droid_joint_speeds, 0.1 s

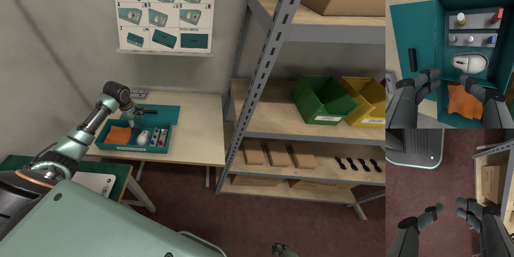R joints -45 5 135 0 -80 -6, 221 -260 774, 18 -5 -98, 97 17 17, 24, tips 0 -21 146, 12 20 146, -12 20 147. L joints 12 47 95 42 -92 21, 511 490 914, 25 8 -97, -92 -29 -26, 34, tips 0 26 146, 12 -25 147, -12 -25 147. Torso joints 733. Base. Head 22 50. Camera 120 28 1491, 60 24 -76, 37 -93 0

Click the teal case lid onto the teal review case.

[-0.02, 0.01, 0.01, 0.00, 0.01, 0.01, 0.81, 0.000, 0.000, 0.000, 0.000, 0.000, 0.000, 0.000, 0.000, 0.000, -0.02, 0.02, 0.02, 0.02, 0.01, 0.02, 0.73, 0.000, 0.000, 0.000, 0.000, 0.000, 0.000, 0.000, 0.000, 0.000, 0.000, 0.219, 0.084, 0.01, 0.00, 0.00]
